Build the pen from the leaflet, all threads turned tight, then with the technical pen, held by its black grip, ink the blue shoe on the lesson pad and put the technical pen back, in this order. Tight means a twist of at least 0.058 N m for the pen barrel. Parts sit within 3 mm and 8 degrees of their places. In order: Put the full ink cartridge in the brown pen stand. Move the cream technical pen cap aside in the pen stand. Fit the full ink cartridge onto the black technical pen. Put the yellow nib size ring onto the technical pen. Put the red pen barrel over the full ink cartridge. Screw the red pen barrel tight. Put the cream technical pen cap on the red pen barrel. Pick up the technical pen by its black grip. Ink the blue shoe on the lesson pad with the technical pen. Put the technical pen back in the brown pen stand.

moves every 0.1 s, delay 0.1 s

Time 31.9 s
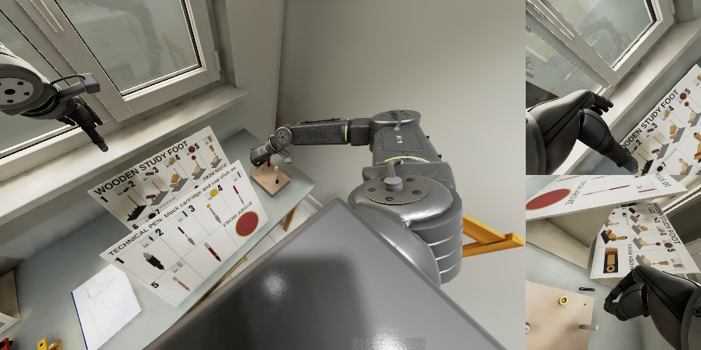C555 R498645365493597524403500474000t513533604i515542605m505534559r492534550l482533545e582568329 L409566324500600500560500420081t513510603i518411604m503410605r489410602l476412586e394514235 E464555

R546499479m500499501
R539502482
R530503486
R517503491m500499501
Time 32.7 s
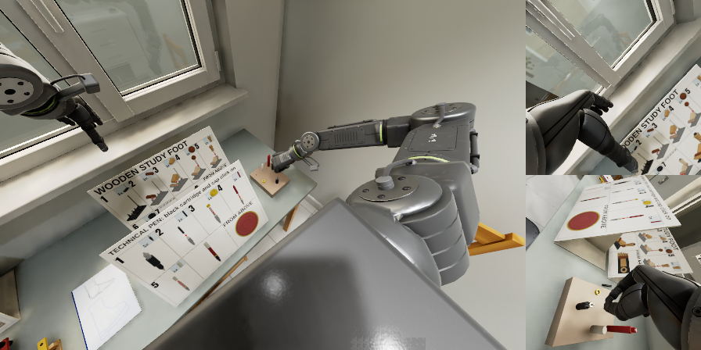C555 R516646357493597524403499474000t513533604i515542605m505533562r492534550l482533545e592561323 L409566324500600500560500420081t513510603i518411604m503410605r489410602l476412586e394514235 E464555

hold
Rm500499501
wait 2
R493498500496506500500t500493501i499510501m500504500r500500504l500500503
R486497502493513500500t500488501i498516501
R480496504490518499500t500483501i498520501
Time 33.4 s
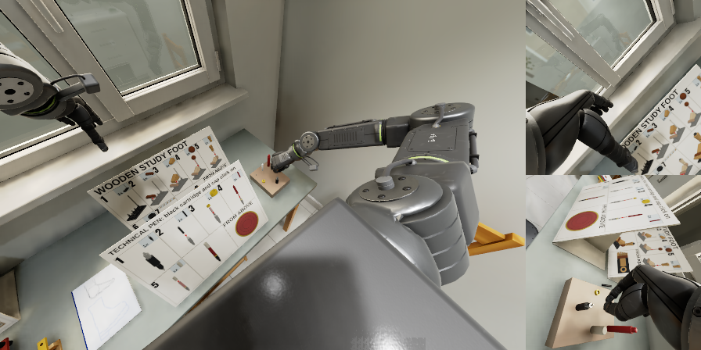C555 R514645358494598520402499480002t513528604i514550605m505535563r492534552l482533547e591562324 L409566324500600500560500420081t513510603i518411604m503410605r489410602l476412586e394514235 E464555

R478495505490520499500t499482500i498519500r500500502l500500501
R478495504489520499500t500482500i499518500l500500501
R477495504489520500500m500501500r500500502l500500501e485506511
R478497504489520500500l500500502
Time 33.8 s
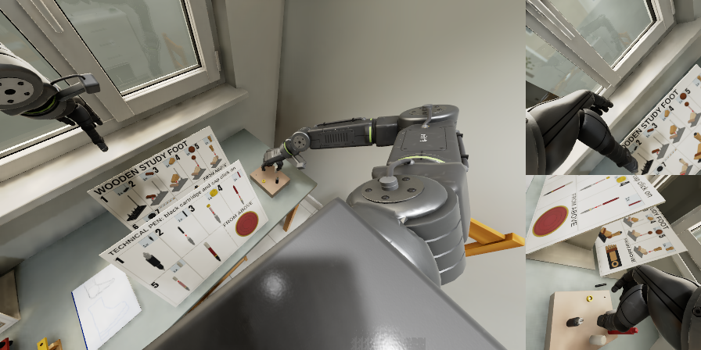C555 R506644359499600508400499503035t513507605i512573606m505536563r492534555l482533549e587565326 L409566324500600500560500420081t513510603i518411604m503410605r489410602l476412586e394514235 E464555

R477500504490520501500
R473505505491520501500
R469511506493521502500
R465515506493521503500
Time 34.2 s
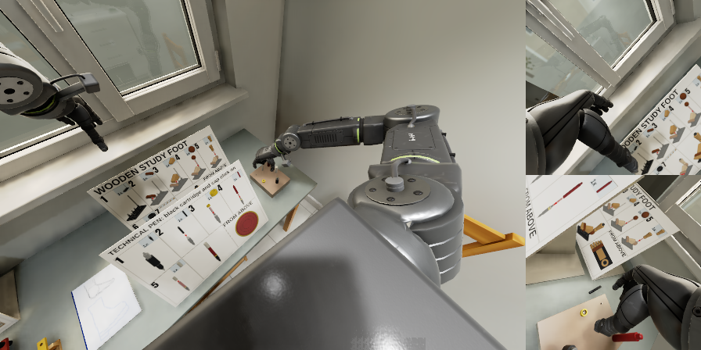C555 R497646361499600496404500527038t513505605i513574606m505537563r492534555l482533550e581568330 L409566324500600500560500420081t513510603i518411604m503410605r489410602l476412586e394514235 E464555

R465517506493522504500
R465517506493522504500
R467519506494521503500
R474522504496516502500
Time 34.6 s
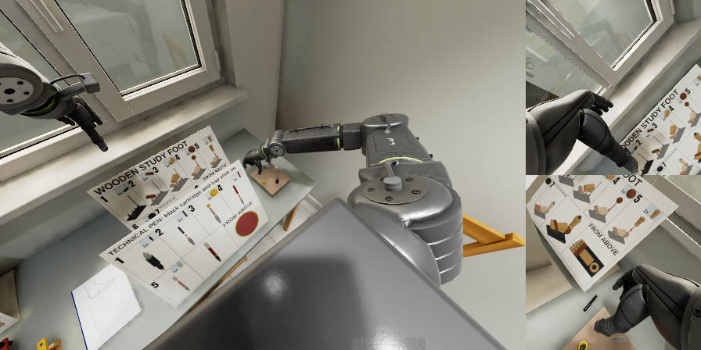C555 R485652363493599489414500551038t513505605i513574606m505537563r492534555l482533550e572576332 L409566324500600500560500420081t513510603i518411604m503410605r489410602l476412586e394514235 E464555

R483527502497511501500
R491528500
R497526499
R500517499
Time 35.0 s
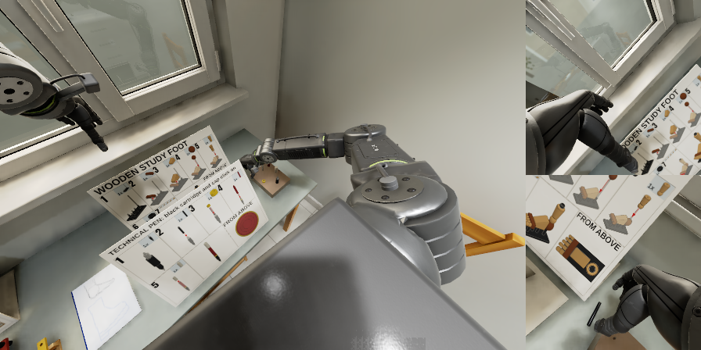C555 R481661364491599486419501559038t513505605i513574606m505537563r492534555l482533550e565583332 L409566324500600500560500420081t513510603i518411604m503410605r489410602l476412586e394513235 E464555

hold
hold
hold
hold
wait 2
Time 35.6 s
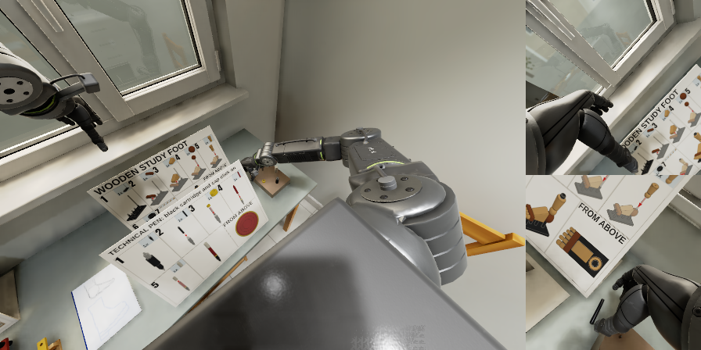C555 R481664364491599487419501559038t513505605i513574606m505537563r492534555l482533550e565584332 L409566324500600500560500420081t513510603i518411604m503410605r489410602l476412586e394514235 E464555

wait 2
R500506499502500500500
R500513498504500501500
R501518498505501501500
R501519497504501500500
R500515498503501500500
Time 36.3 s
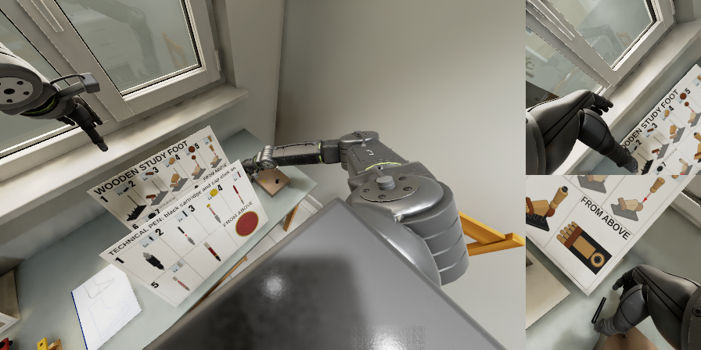C555 R481668364490599490420498559038t513505605i513574606m505537563r492534555l482533550e564588330 L409566324500600500560500420081t513510603i518411604m503410605r489410602l476412586e394514235 E464555

R500512498
R500509498
R500508498
hold
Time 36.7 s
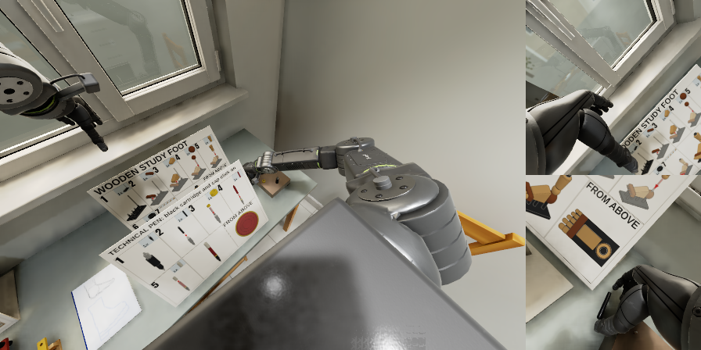C555 R481673364490599492420497560038t513505605i513574606m505537563r492534555l482533550e562591329 L409566324500600500560500420081t513510603i518411604m503410605r489410602l476412586e394514235 E464555

R500502499
hold
hold
Rr499500500
hold
hold
Rt500505500i500498500
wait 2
R500500499t500504500i500498499
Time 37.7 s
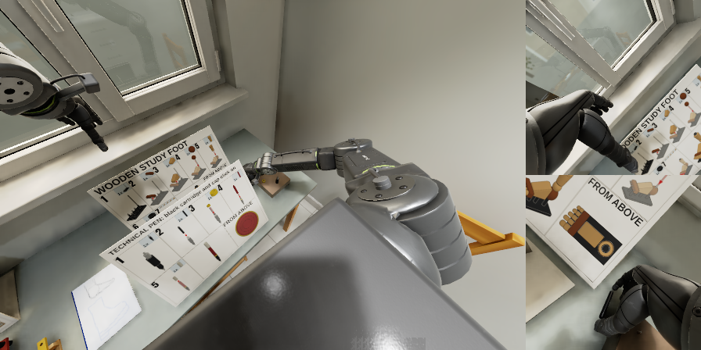C555 R481674364490599492420497560036t513506604i513573606m505537563r491534555l482533550e562591329 L409566324500600500560500420081t513510603i518411604m503410605r489410602l476412586e394514235 E464555

Rt500504500i500498499
Rt500504500i500496500
Rt500504500i500494500
Rt500505500
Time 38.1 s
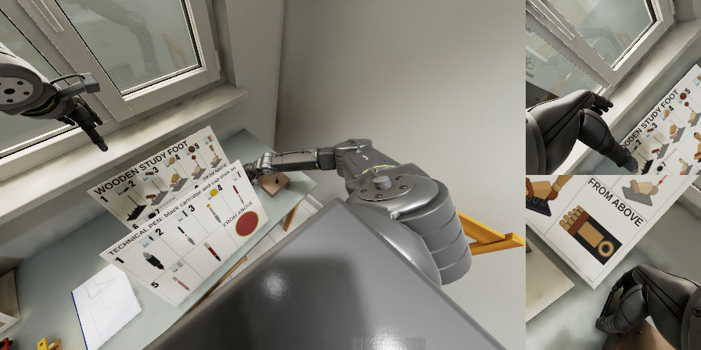C555 R481674364490599492420497560031t513509604i513568605m505537563r491534555l482533550e562591329 L409566324500600500560500420081t513510603i518411604m503410605r489410602l476412586e394514235 E464555

Ri500495500
Rt500504500i500497500m500500499l501500499
Rt500508499i501493499m501500497r500500498l501500498
hold
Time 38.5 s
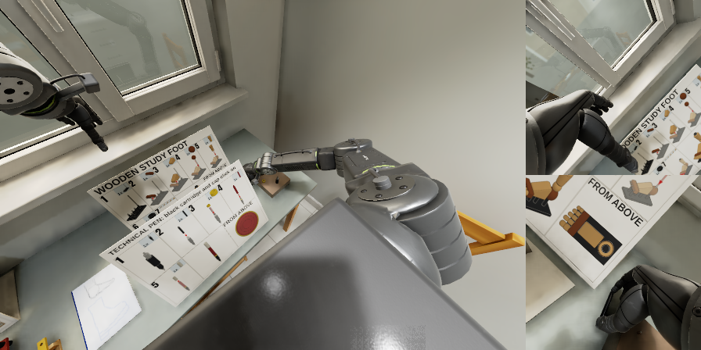C555 R481674364490599492420497560030t513509604i513566605m505537562r491534555l482533550e562591329 L409566324500600500560500420081t513510603i518411604m503410605r489410602l476412586e394514235 E464555

Rt500509499i501492499m500500497r500500498l501500498
Rm500500497r500500498l501500498
Rr500500498
Rm500500497r500500498l500500498
hold
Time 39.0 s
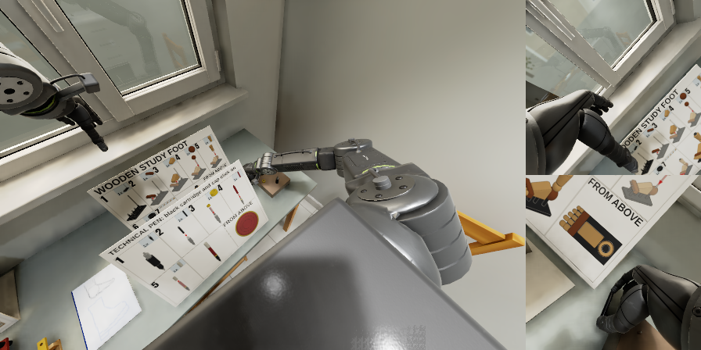C555 R481674364490599492420497560029t513510604i513566605m505537557r491534551l482533546e562591329 L409566324500600500560500420081t513510603i518411604m503410605r489410602l476412586e394514235 E464555

Rm500500497r500500498l500500498
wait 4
R501496499r500501499l500501499
R501491499
R501486500
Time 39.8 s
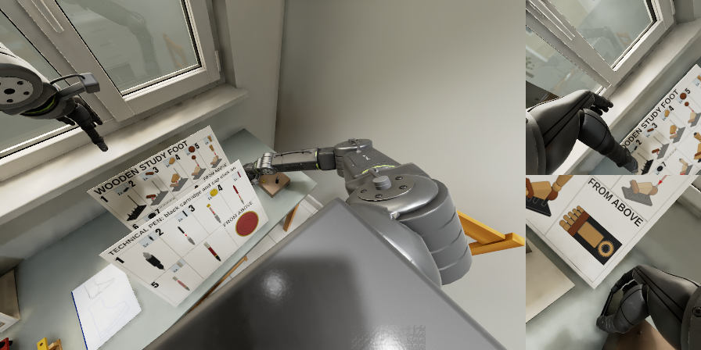C555 R481673364490599492420497560028t513511604i513565605m505537554r492534549l482534544e563591329 L409566324500600500560500420081t513510603i518411604m503410605r489410602l476412586e394514235 E464555

R501483501t500508500i500493500r500501499l500501500
R502477502499500501500i500492499
R502472502498500502500t500505500i500493499r500501500e508481508
R502471501497499502500t500503499i500495499m500500501
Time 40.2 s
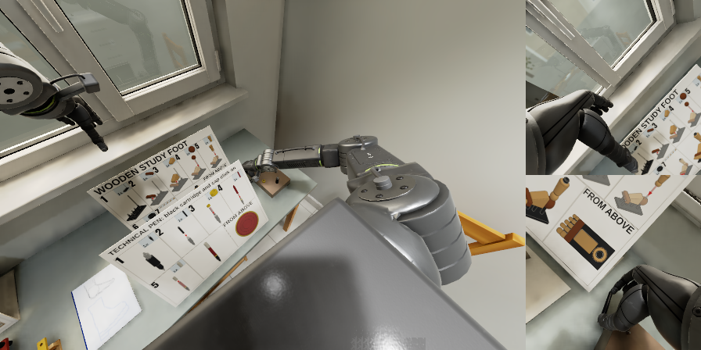C555 R481667365490599492420497560025t513513605i512564605m505537554r492535548l482535544e566587330 L409566324500600500560500420081t513510603i518411604m503410605r489410602l476412586e394513235 E464555

R502474501m500500502r500500502l501499501
R502483500t500504500
R501492499499500500500t500505500i501496500m500500502l501499501
hold
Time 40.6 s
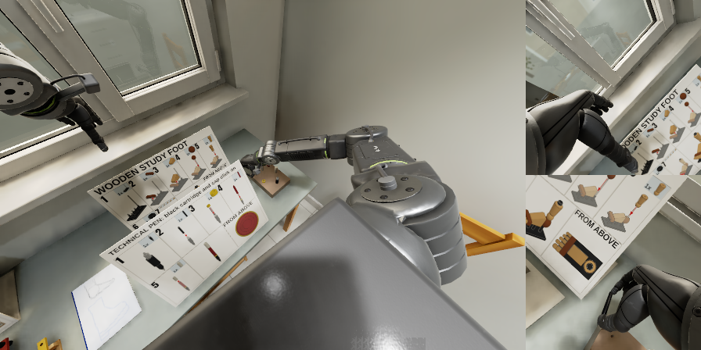C555 R482659365488599490420497559026t513512604i512563605m505537556r492535550l482534545e568582332 L409566324500600500560500420081t513510603i518411604m503410605r489410602l476412586e394514235 E464555

R500499499
hold
hold
hold
R506499493501493500500
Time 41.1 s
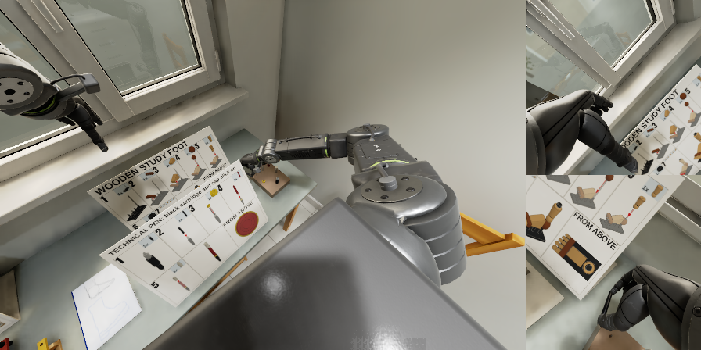C555 R482659365488599489420497559025t513513604i513564606m505537557r492535550l482533545e568582332 L409566324500600500560500420081t513510603i518411604m503410605r489410602l476412586e394514235 E464555

R512500489502485499500
R517499485502480499500
R518499484502478499500t500505499i500495499r500500501l500500501
R519499483502477499500t500504499i500496499
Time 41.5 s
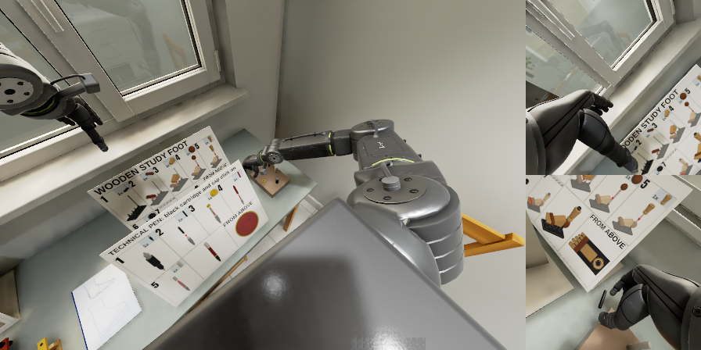C555 R487659361492599489409497542018t513517604i513559605m505537557r492535550l482533546e570577333 L409566324500600500560500420081t513510603i518411604m503410605r489410602l476412586e394514235 E464555

R519500482502476498500t500503500i500497500m500500505r500499505l500499505
R514499486502482498500t500502501i500498501
R507499491501490499500t500502501i500498501m500500504l500500503
R502499496t500503500i500496500
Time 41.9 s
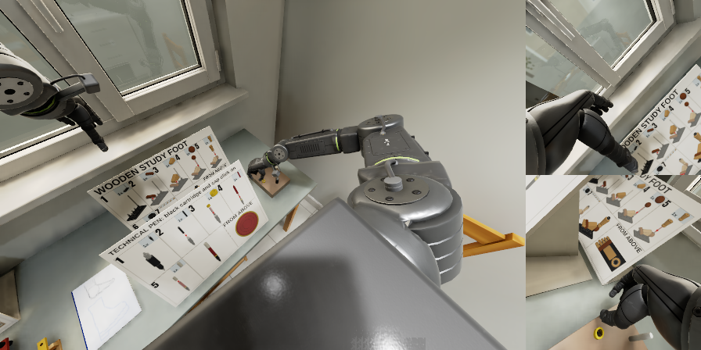C555 R492659357496599491402498521014t513520604i513556606m505537562r492534555l482533550e573575332 L409566324500600500560500420081t513510603i518411604m503410605r489410602l476412586e394514235 E464555

Rt500505500i500495500
Ri500495500
Rt500504500i500495500
Rt500504500i501494500
